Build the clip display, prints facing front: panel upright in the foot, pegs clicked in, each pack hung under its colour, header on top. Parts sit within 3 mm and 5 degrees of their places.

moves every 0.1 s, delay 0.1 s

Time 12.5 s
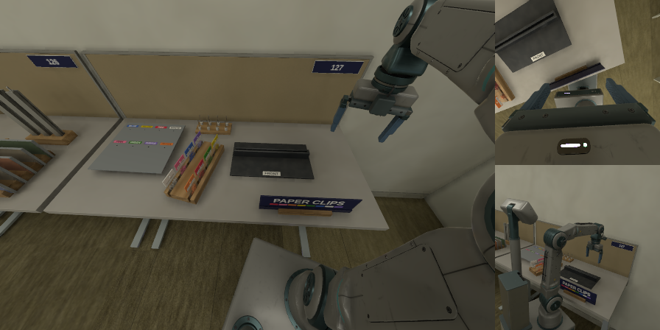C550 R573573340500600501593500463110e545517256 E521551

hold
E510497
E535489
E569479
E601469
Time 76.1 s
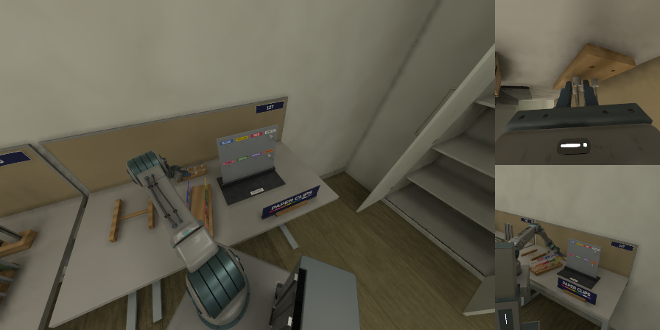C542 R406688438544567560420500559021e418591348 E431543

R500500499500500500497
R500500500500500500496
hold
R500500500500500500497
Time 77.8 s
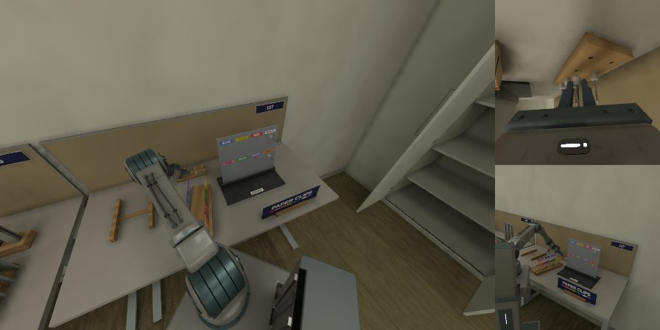C542 R406685438544567560420500560015e418588348 E431543

R509477491499508507493
R516474486498512510500
R522472480498515512500
R525472477498516512500
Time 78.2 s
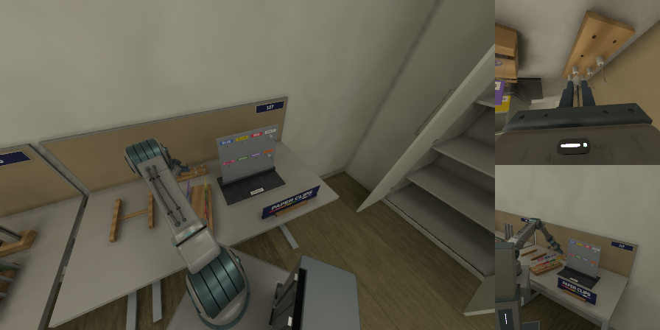C542 R410674433544573553429492570014e423578347 E431543

R527473475497516512500
R528473474497516512500
R530473474497516512500
R531473473497515512500
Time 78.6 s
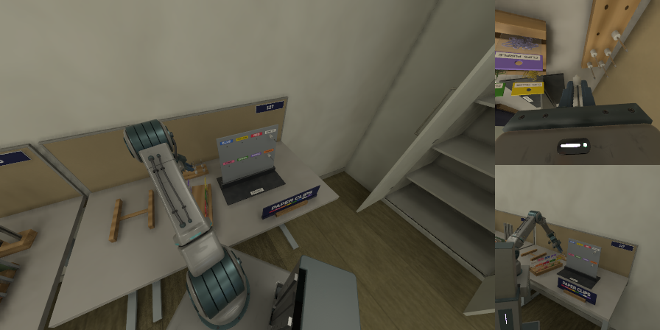C542 R421663423541582541449483584014e434561343 E431543

R531474474498515512500
R531475475498515512500
R531476476498515513500
R532476476498515513500
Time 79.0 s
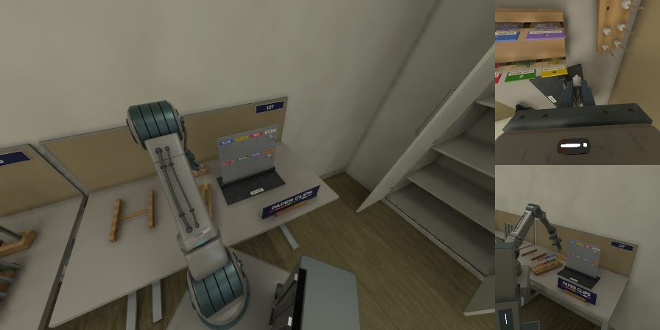C542 R434652412533589531472478593014e447545336 E431543

R532477478498515513500
R532479480498515513500
R532481482499515513500
R532483484499514513500
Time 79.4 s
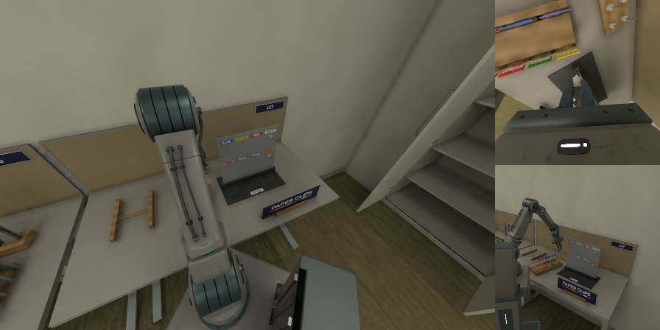C542 R446643404523594524494477597014e461534326 E431543

R532485486499514513500
R533487489499514513500
R533490492500514514500
R533493494500514514500
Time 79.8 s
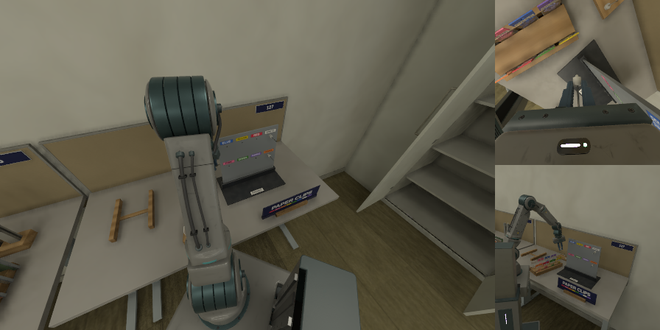C542 R461636397507598520522479595014e472528316 E431543

R533495497500514514500
R533498500500514514500
R534502503501513514500
R534505506501513513500
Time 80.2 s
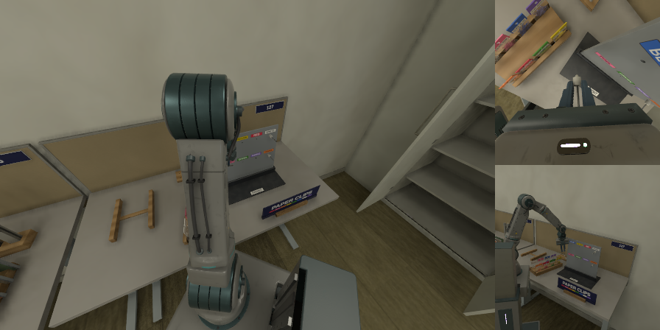C542 R476635396491597521545485588014e481526312 E431543

R534508509501514513500e526505509
R534510512502514514500
R534512514503514514500
R533515516503514514500
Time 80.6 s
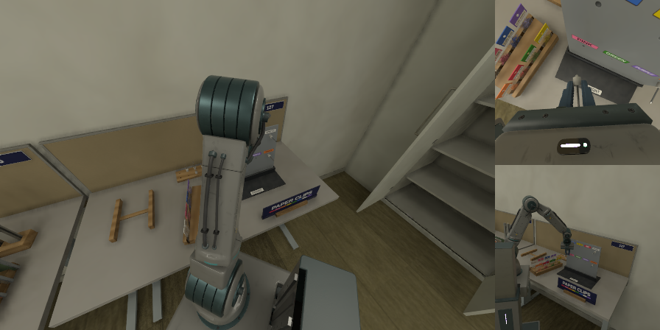C542 R490638400477593527564494577014e491528315 E431543

R532518518502514513500
R533519521502514513500
R531520522503514513500
R529521523503514513500
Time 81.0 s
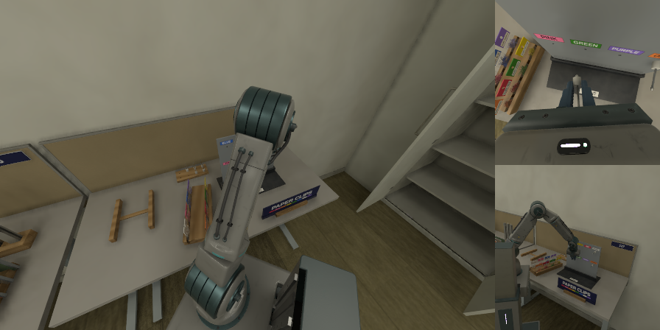C542 R503645406467588535577504564014e505535323 E431543

R527521523503514513500
R523519524503514513500
R517515522502513513500
R510511520501512511500
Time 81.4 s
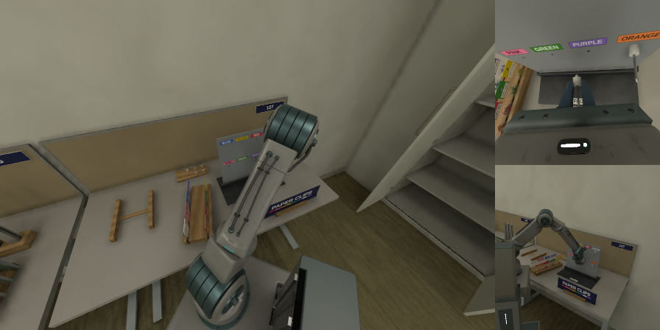C542 R515654417458578547587519545014e520546329 E431543

R503506518501508507500
R497502515501504503500
R496500509
R497500503
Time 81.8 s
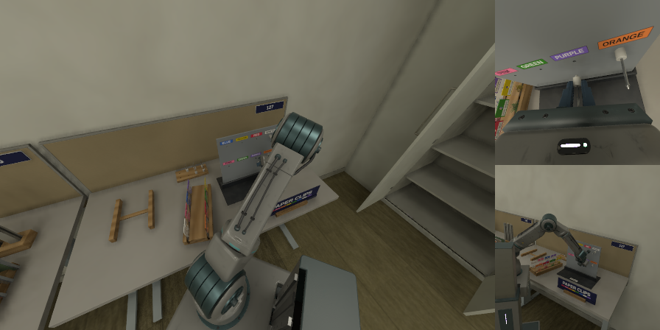C542 R517657423456573552589527537014e526552333 E431543

hold
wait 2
R499498503
R497497507499500500500
R496496510
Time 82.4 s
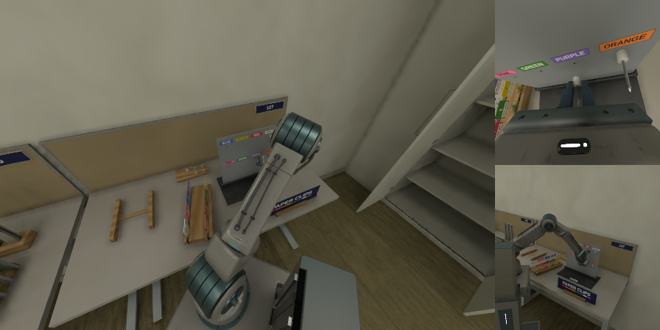C542 R516657424456573552589527537014e525552333 E431543

R495497510499500499500
R497498508
R497499506
R498500504
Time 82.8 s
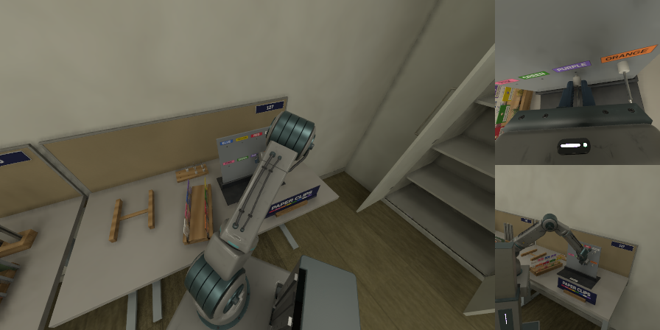C542 R514655429457574551589526537014e522553336 E431543

R498500504
R496500506
R495500509
R494500510
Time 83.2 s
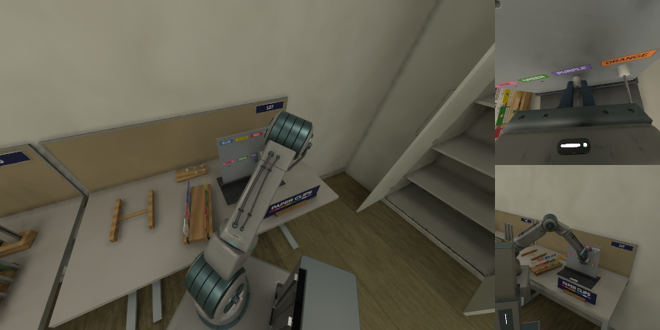C542 R514655430457574551589526537014e522553337 E431543

R493501511
hold
hold
R495501509
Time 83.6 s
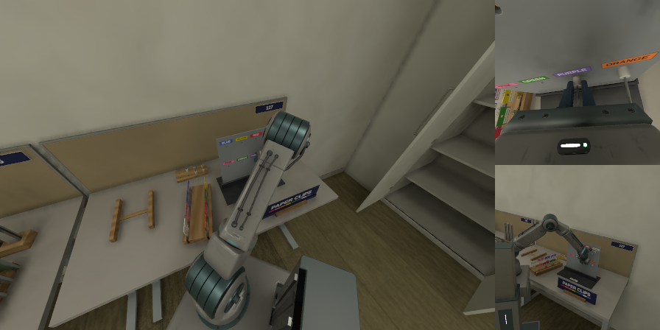C542 R513655431457575550589527537014e521553339 E431543

R494501509
hold
R495501509
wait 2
R493501510
R492501512
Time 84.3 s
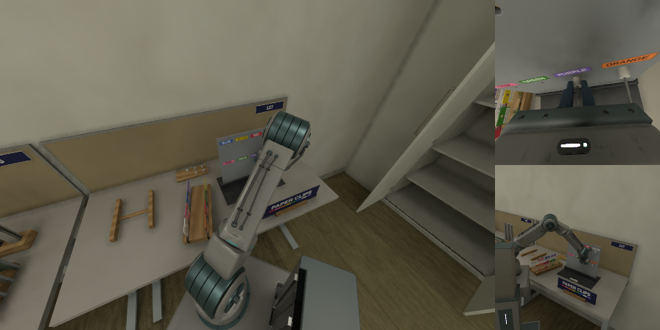C542 R513655431457575550589526537014e521553339 E431543

hold
hold
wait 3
R495501507
R497501504
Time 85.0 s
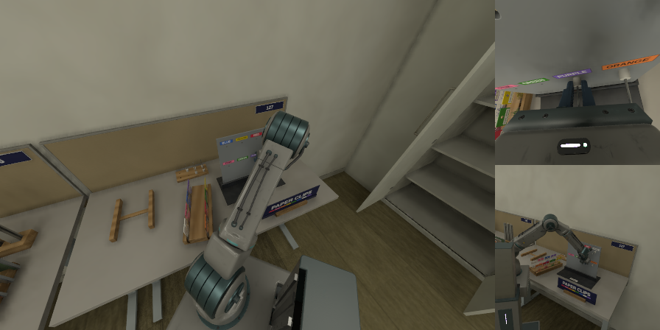C542 R513655432457575550589526536014e520554339 E431543

R498501503
R499501502501500501514
R499501501
R500501501
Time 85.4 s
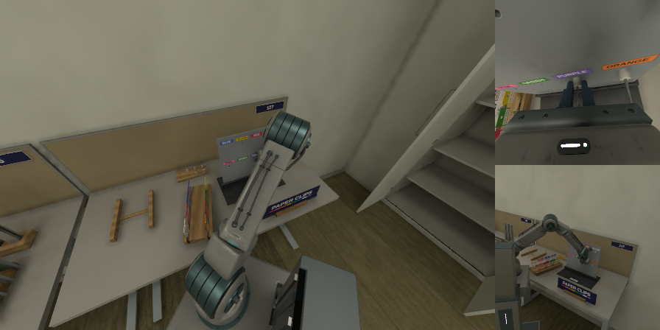C542 R514655431457575551589526536014e521554338 E431543

R502499499
hold
hold
hold
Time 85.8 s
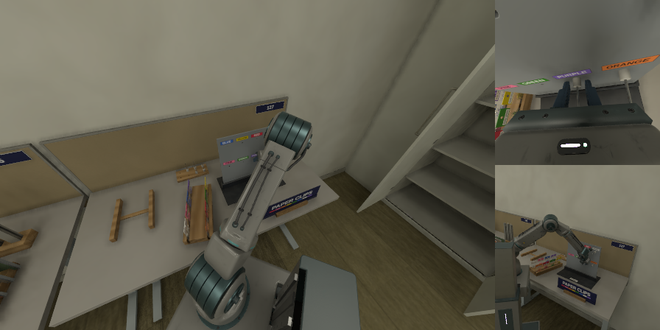C542 R514655431457574551589527537028e522554338 E431543

R505495491
R511490482
R513487476500499499500
R512487476501497497500
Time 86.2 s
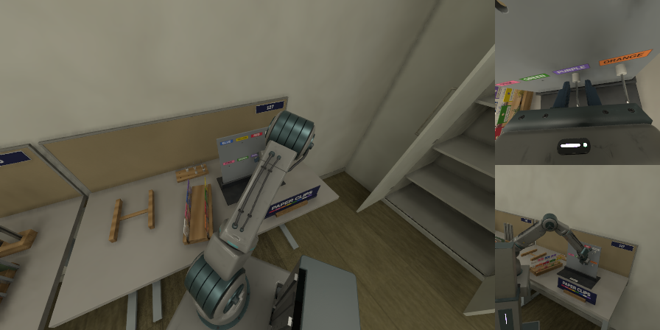C542 R516653428457574551589527537028e523552335 E431543

R506488477501493493500
R499488478501488489500
R490487478501486487500
R483487479500486487500
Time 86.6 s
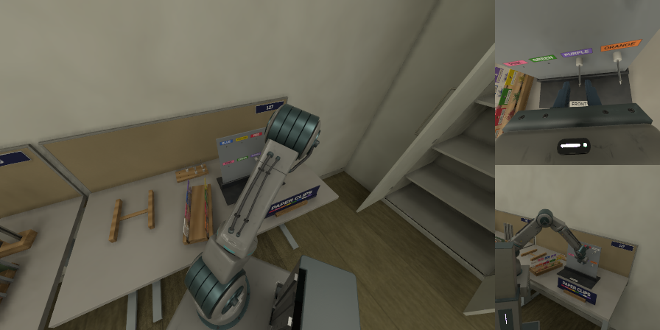C542 R518648418459577548587518546028e520545328 E431543

R477488479500486487500
R473489479500486486500
R468490480500485486500
R465490482499485487500
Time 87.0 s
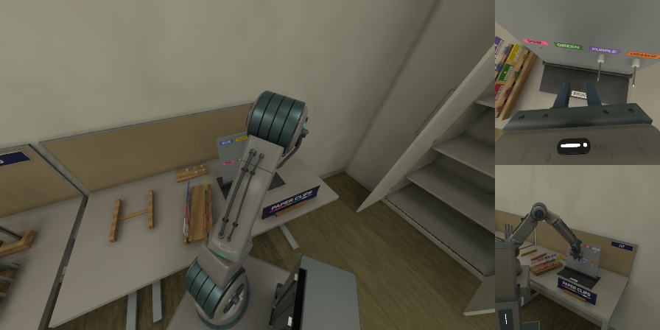C542 R509643409466585541578501563028e509536322 E431543

R462492484499486487500
R461494485499486487500
R460496487500486487500
R460497489500485487500
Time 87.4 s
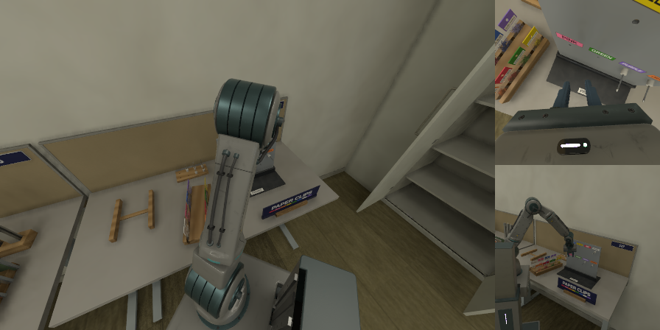C542 R493639402475591533562488578028e496529317 E431543

R460499490500485487500
R460500492500485487500
R459502494500486487500
R460503496500486487500
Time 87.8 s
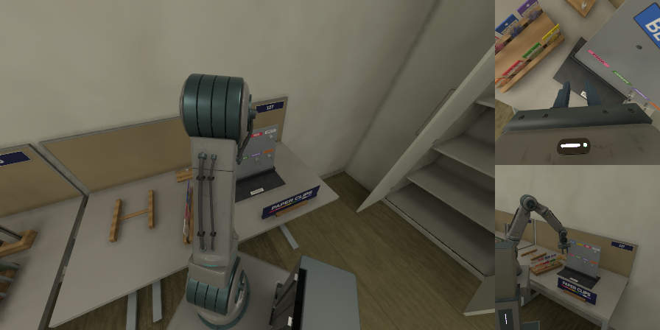C542 R476639398486595529540478589028e485527314 E431543

R460505498501485487500
R460506500501485488500
R460507502501485488500
R461509504501485487500
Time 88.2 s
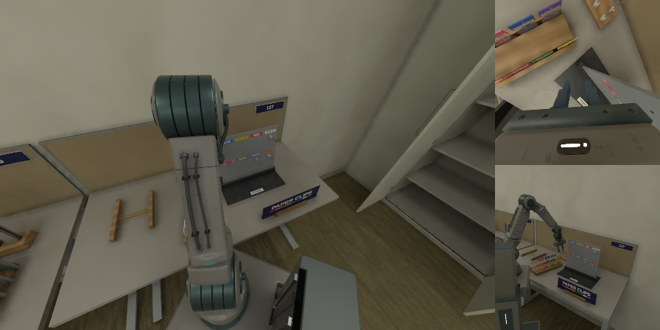C542 R459641398498596528515472595028e474527316 E431543

R461510505502485487500
R461511507502485488500
R462512509503485488500
R463513511503485488500
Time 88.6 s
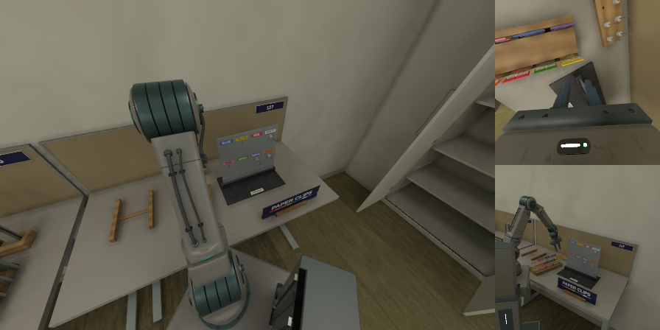C542 R442645400509595531489470595028e462531321 E431543

R463514512503485488500
R464515514503485488500
R464516516504485488500
R465517518504485488500
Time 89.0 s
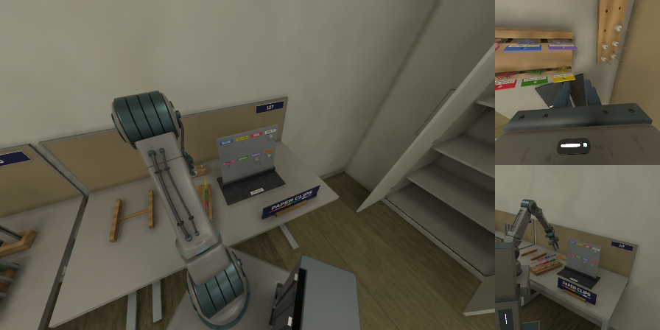C542 R427651405518591537463471588028e448538326 E431543

R466517519504485489500
R468518520504485489500
R470519522505485488500
R471520523505485488500
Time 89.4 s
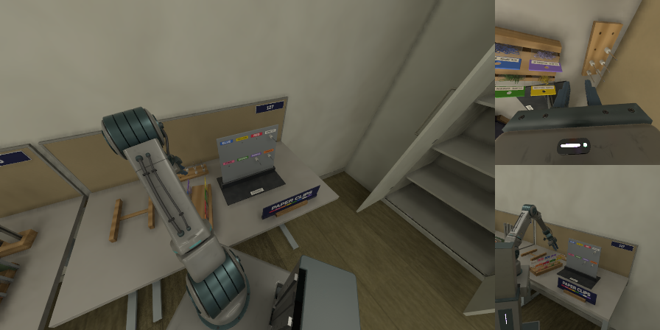C542 R412658413524585546440476576028e434549332 E431543

R473520524505485488500
R477520526505485488500
R480521527505485488500
R484521527505486488500
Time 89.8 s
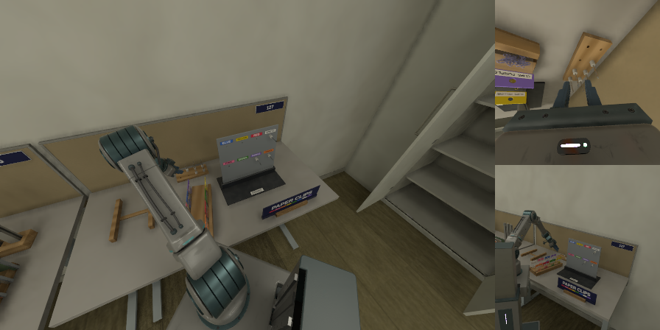C542 R402666422527578556423483562028e423563336 E431543

R489520525504487489500
R494518523503488490500
R499514518502490492500
R501509512502493494500
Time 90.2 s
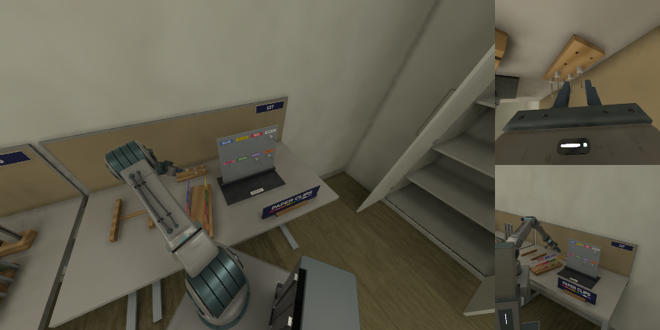C542 R396676435528570566410495543028e416577340 E431543

R501504506
hold
R501500500500500500500
hold
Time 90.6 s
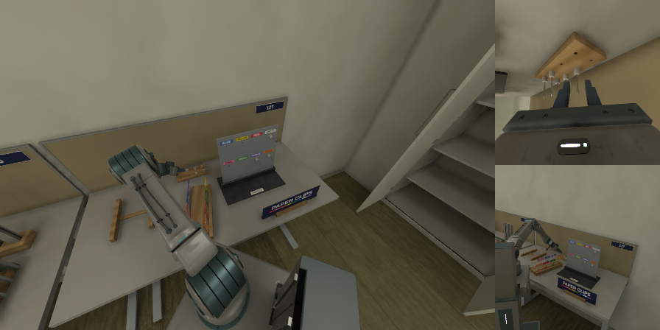C542 R397678438527567569407500537028e415581341 E431543

hold
hold
R502504504500500500497
R504509509
R507515514500500500497
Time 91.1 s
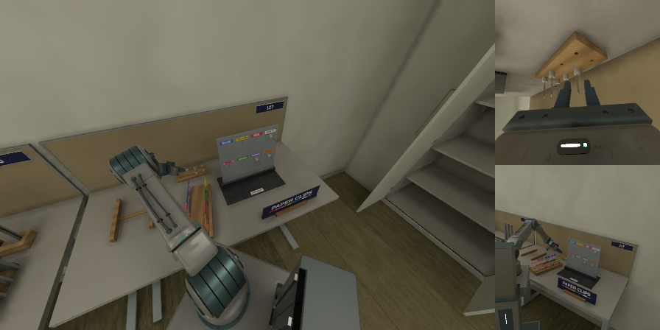C542 R397679439527567569407500537025e415581341 E431543

R508517517
R507516517
R506514514
R504510509
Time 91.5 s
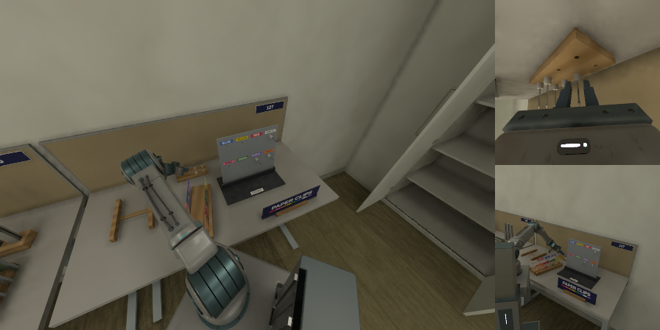C542 R400686445528567569407500537022e416588346 E431543

R502506506
hold
hold
hold
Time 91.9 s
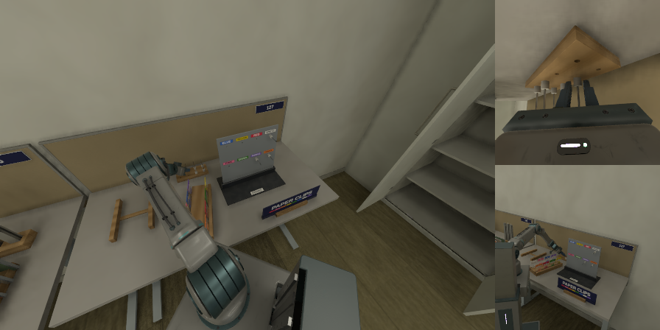C542 R401689448527567569407500537022e417592348 E431543

R500500500500500500497
hold
R501500500500500500497
hold
R500499500500500500497
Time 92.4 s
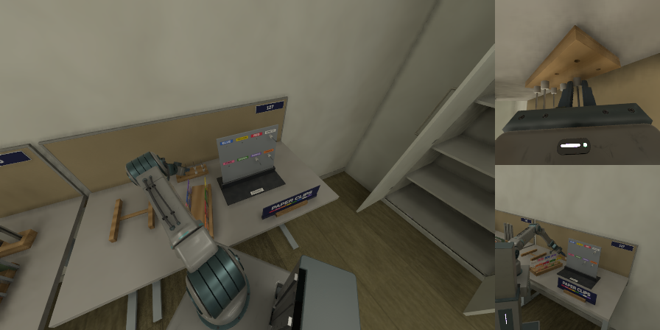C542 R401689448527567569407500537016e417592348 E431543

hold
hold
hold
R500498500
R500495500
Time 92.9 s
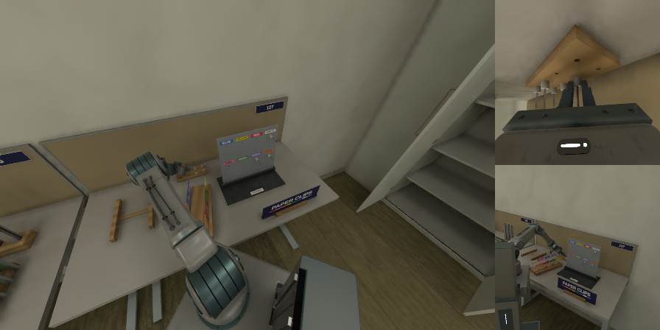C542 R401688448527567569407500537015e417592348 E431543

R500492500
R500491500
R500493500
hold
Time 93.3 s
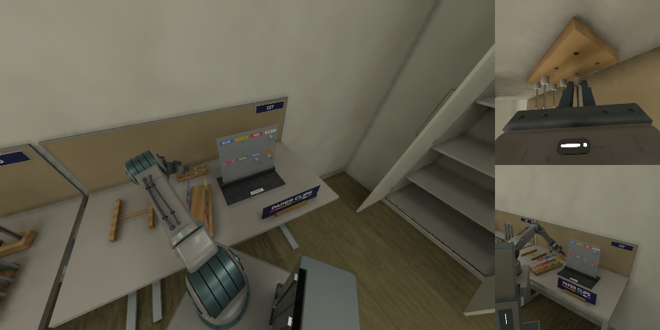C542 R401686448527567569407500537015e418590348 E431543

R500499500
hold
hold
R501492499500502502493
R502483497500504504493
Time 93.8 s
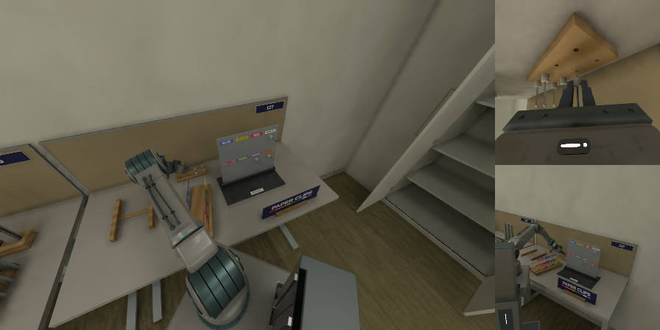C542 R401685448527567569407500537015e418589348 E431543

R505475492499507507493
R508473486498511511500
R512471481498514513500e518462494
R516470477497515513500e520460492
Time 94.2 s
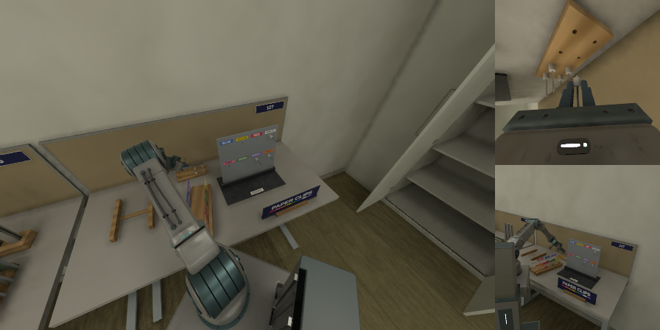C542 R404674444527571565413489548014e421579346 E431543

R519471474497515513500e520459489
R520472472497514512500
R522473470496514512500
R524474470496515513500
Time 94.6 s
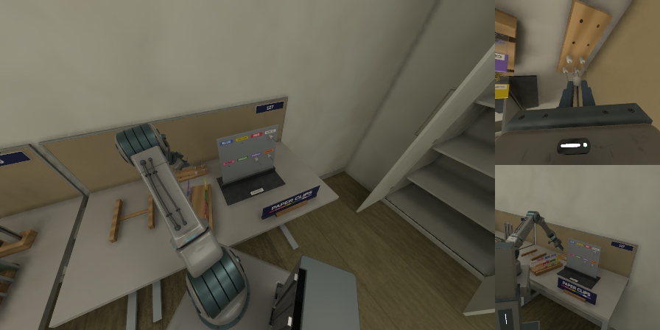C542 R410664434526577558426477564014e429562341 E431543

R526474471496515513500
R526475471497515512500
R527476472497515512500
R528477474497515513500
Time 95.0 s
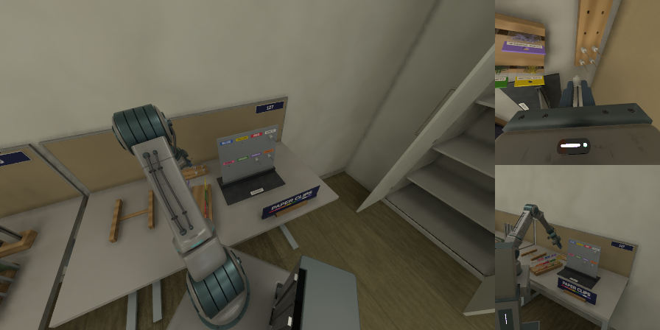C542 R422651420522585548450468580014e440547333 E431543

R530478476497515513500
R531479477497515512500
R532481478497515512500
R533482480498515513500
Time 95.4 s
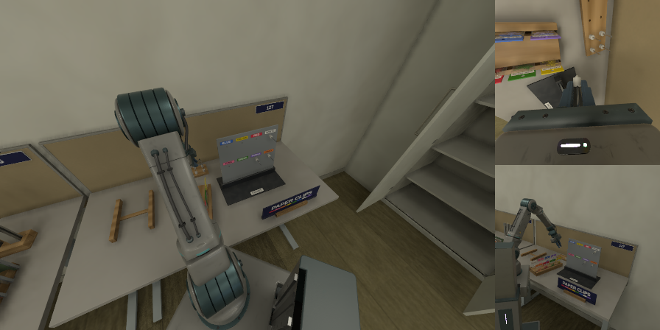C542 R434642410515590541475463590014e453535324 E431543

R534482483498515513500
R535483485498515513500
R536485488499515512500
R537486491499515512500
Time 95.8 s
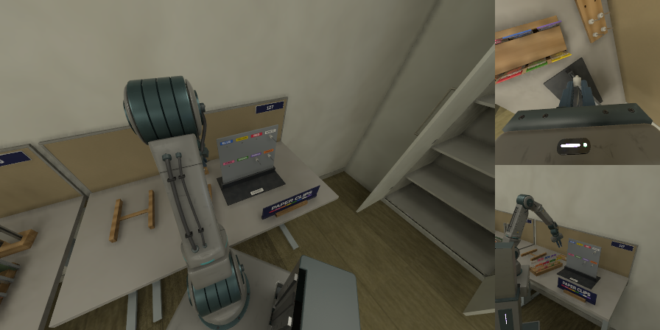C542 R449635402506593537503463593014e466528315 E431543

R538487494500514513500
R540488496500514513500
R541489499500515513500
R541491502501515513500
